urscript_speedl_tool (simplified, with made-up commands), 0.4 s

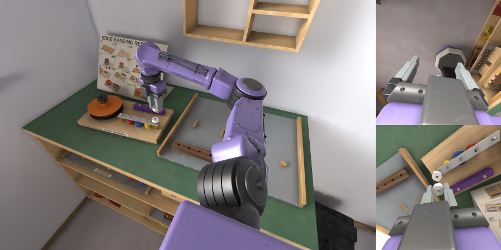R -129 454 573, 0 100 0, -77 0 63, 28. L -456 444 -189, 0 100 0, 39 0 92, 94. Base. Head -67 44. Camera 1393, 0 70 72, 100 0 0

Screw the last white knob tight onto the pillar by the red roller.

right: speedl(in_tool([-0.004, -0.001, 0.000, 0.00, 0.00, 0.00]), a=5)
right: rq_move(254)
left: speedl(in_tool([0.000, 0.001, 0.001, 0.00, 0.00, 0.00]), a=5)
left: rq_move(0)
set_base([0.000, 0.000, 0.263])
set_head([0.00, 0.00])
